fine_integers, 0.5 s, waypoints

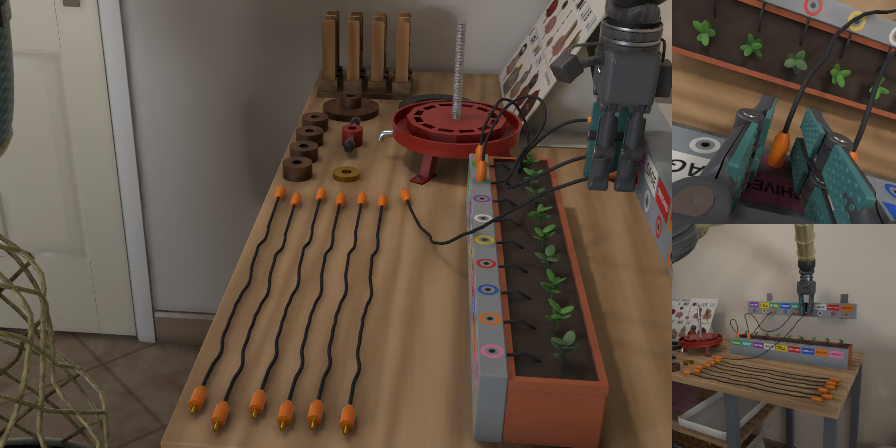R 930 -353 220, -1 0 -100, 23 97 0, 26. Base. Camera 494 -1295 642, 11 89 -45, 99 -12 0
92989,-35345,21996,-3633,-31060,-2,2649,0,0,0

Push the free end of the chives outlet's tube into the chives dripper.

92672,-35097,23962,-3510,-31070,-6,2592,0,0,-2
